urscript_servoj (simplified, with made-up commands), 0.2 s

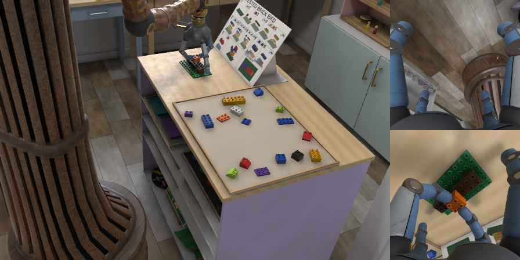R joints -28 27 37 67 -16 -89 31, 711 -182 834, 0 0 -100, 80 -60 0, 25, tips 0 -22 162, 115 0 177, 0 23 162, -119 0 176. L joints -32 24 105 69 -26 -64 85, 429 493 640, 0 0 -100, 85 -53 0, 195, tips 0 110 179, 110 0 179, 0 -110 179, -110 0 179. Torso joints 572. Base. Camera -848 -930 1787, 71 33 -62, 46 -89 5
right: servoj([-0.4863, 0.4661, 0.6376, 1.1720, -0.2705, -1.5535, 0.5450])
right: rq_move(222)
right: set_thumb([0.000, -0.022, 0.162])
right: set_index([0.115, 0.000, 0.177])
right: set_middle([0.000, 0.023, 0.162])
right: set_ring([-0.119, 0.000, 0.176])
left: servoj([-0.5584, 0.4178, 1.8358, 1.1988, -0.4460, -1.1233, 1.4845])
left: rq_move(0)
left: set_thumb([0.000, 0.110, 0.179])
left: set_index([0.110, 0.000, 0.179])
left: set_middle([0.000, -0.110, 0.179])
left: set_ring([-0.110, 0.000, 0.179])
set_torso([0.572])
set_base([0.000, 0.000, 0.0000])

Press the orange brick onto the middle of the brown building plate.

right: servoj([-0.4857, 0.4668, 0.6371, 1.1661, -0.2710, -1.5487, 0.5463])
right: rq_move(241)
right: set_thumb([0.000, -0.007, 0.152])
right: set_index([0.116, 0.000, 0.177])
right: set_middle([0.000, 0.000, 0.145])
set_base([0.000, 0.000, 0.0002])
